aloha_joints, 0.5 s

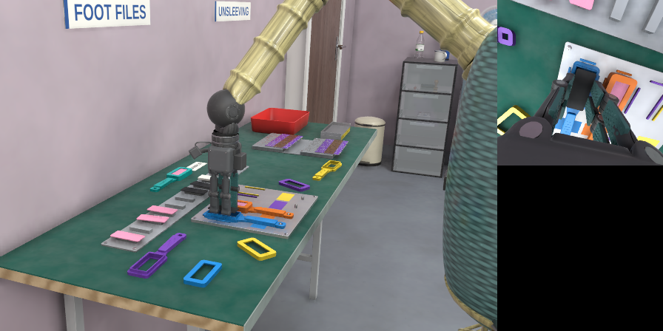R joints 131 10 28 108 -47 -38 46, 696 -54 43, 0 1 -100, 11 -99 -1, 30. Torso joints 535. Camera 108 985 503, 43 -85 -29, -89 -46 3
[2.280, 0.171, 0.493, 1.882, -0.825, -0.664, 0.810, 0.27, 0.535]

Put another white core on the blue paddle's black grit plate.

[2.295, 0.181, 0.499, 1.885, -0.819, -0.679, 0.802, 0.40, 0.535]
